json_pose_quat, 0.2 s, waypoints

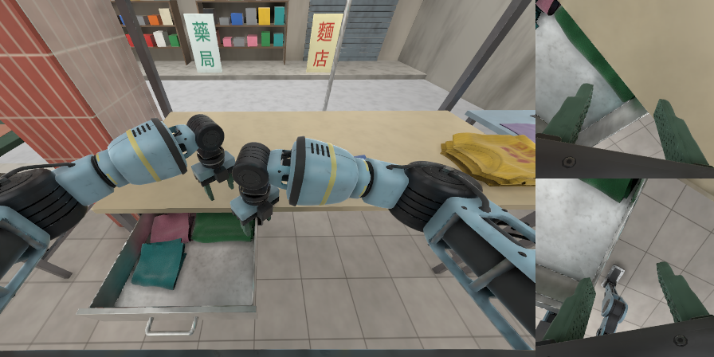R 459 28 880, -1 0 -100, 65 -76 0, 62. L 576 149 882, 0 0 -100, 65 -76 0, 62. Base. Head 0 45. Camera 193 0 1320, 71 0 -71, 0 -100 0
{"right": {"position": [0.459, 0.028, 0.880], "rotation": [0.002, -0.938, -0.346, 0.002], "gripper": 0.062}, "left": {"position": [0.576, 0.149, 0.882], "rotation": [0.000, -0.937, -0.349, 0.003], "gripper": 0.062}, "base": [0.000, 0.000, 0.000], "head": [-0.001, 0.785]}

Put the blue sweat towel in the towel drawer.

{"right": {"position": [0.456, 0.022, 0.881], "rotation": [0.002, -0.959, -0.282, 0.002]}, "left": {"position": [0.588, 0.122, 0.884], "rotation": [-0.002, -0.959, -0.283, -0.004]}, "head": [-0.003, 0.785]}
